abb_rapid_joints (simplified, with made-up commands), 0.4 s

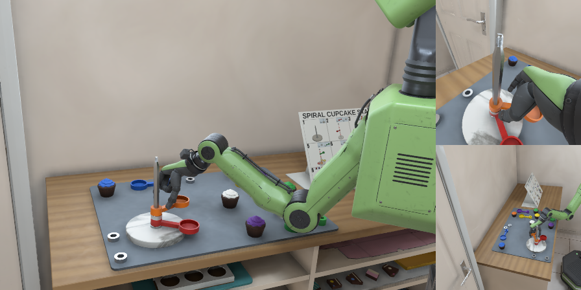R joints 26 3 97 -80 40, 638 -163 100, 21 34 -91, 85 -53 0, 34, tips 15 13 124, 15 80 125, 6 44 74, -10 40 66. Torso joints 751. Base. Camera 131 843 671, 31 -89 -34, -94 -34 5
MoveAbsJ [26.2,2.8,96.8,-80.1,40.2], v10, fine, tool0;
g_MoveTo 33.7;
Set_thumb [14.6,13.3,124.3];
Set_index [14.9,80.4,125.2];
Set_middle [6.5,43.7,73.7];
Set_ring [-9.7,40.0,65.6];
Set_torso [751.2];
Set_base [0.0,0.0,0.0];

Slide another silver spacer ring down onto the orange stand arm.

MoveAbsJ [30.6,12.1,93.1,-83.6,48.3], v300, fine, tool0;
g_MoveTo 33.6;
Set_thumb [14.6,13.5,124.3];
Set_index [14.9,79.9,125.2];
Set_middle [6.5,43.7,73.8];
Set_ring [-9.8,39.8,65.5];
